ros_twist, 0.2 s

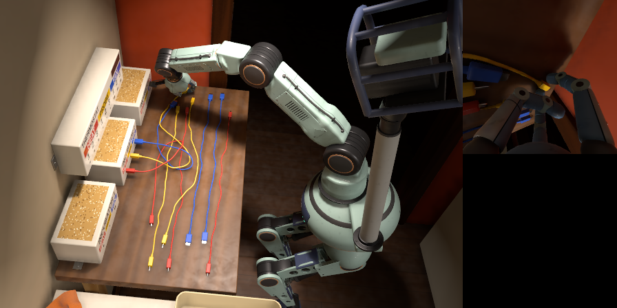R 511 -363 12, -15 -47 -87, -27 -83 49, 31, tips 0 28 103, 18 11 146, -18 11 147. Base. Camera 345 938 1129, -2 -67 -74, -100 -5 7

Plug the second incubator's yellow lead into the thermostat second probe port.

twist: {linear: {x: 0.000, y: 0.000, z: 0.000}, angular: {x: 0.00, y: 0.00, z: 0.00}}
gripper: {position: 0.023}
thumb: {thumb_x: 0.000, thumb_y: 0.000, thumb_z: 0.000}
index: {index_x: -0.041, index_y: -0.026, index_z: 0.000}
middle: {middle_x: 0.040, middle_y: -0.023, middle_z: 0.000}
cmd_vel: {linear: {x: 0.000, y: 0.000}, angular: {z: 0.00}}
